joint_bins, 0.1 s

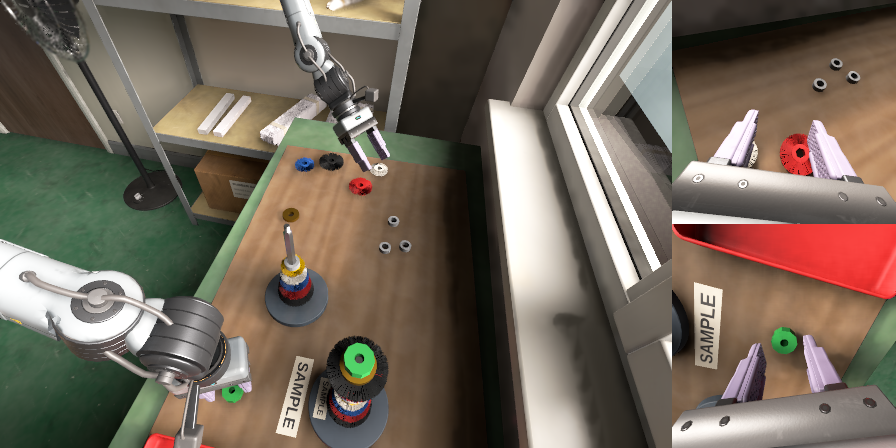R joints -11 4 -10 79 -5 -67 -111, 320 -199 55, 0 0 -100, -80 -60 0, 45. L joints -2 51 -59 70 16 10 -129, 369 378 86, 70 -30 -64, -40 -92 0, 59. Torso joints 725. Base. Camera 516 -263 615, -23 60 -77, 92 38 2

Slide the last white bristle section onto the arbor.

128 128 128 128 128 128 128 122 130 123 129 113 128 136 131 159 128 128 128 128
